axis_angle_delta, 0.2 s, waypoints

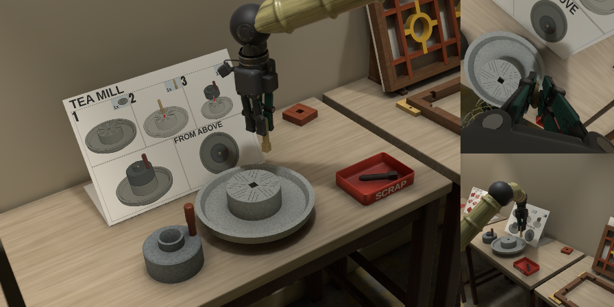R 830 -182 177, 0 0 -100, 15 -99 0, 14. Camera -40 592 858, 66 -52 -54, -66 -74 -9

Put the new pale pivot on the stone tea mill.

position: -2.3 4.0 0.0; rotation: 0.00 0.00 -1.00 9.6; gripper: 0.0
